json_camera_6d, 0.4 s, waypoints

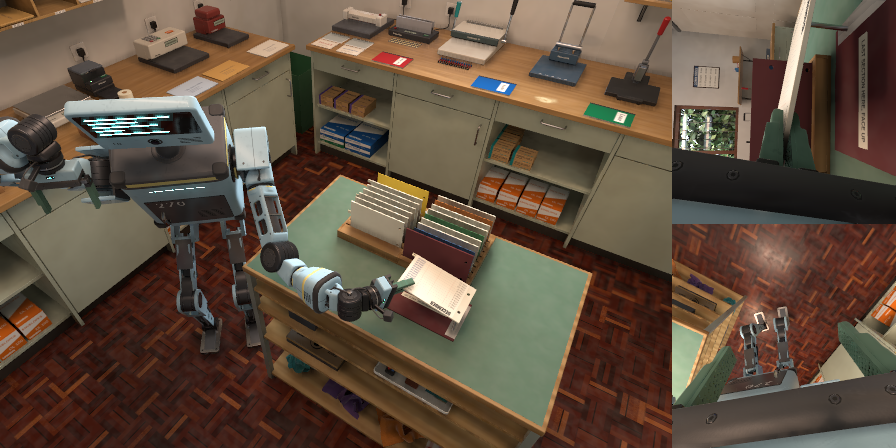R -670 -47 1113, 0 72 69, -99 11 -11, 110. L 221 180 1324, 88 -23 41, -16 67 73, 4. Base. Camera 1166, 0 -72 -69
{"right": {"position": [-0.670, -0.047, 1.113], "rotation": [0.153, 0.681, -0.716, -0.988, 0.108, -0.109], "gripper": 0.110}, "left": {"position": [0.221, 0.180, 1.324], "rotation": [0.446, 0.706, -0.550, -0.164, 0.669, 0.725], "gripper": 0.004}, "base": [0.000, 0.000, 0.000]}

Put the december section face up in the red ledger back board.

{"right": {"position": [-0.670, -0.046, 1.113], "rotation": [0.153, 0.681, -0.716, -0.988, 0.108, -0.109], "gripper": 0.110}, "left": {"position": [0.221, 0.199, 1.344], "rotation": [0.453, 0.700, -0.552, -0.158, 0.672, 0.724], "gripper": 0.000}, "base": [0.000, 0.000, 0.000]}
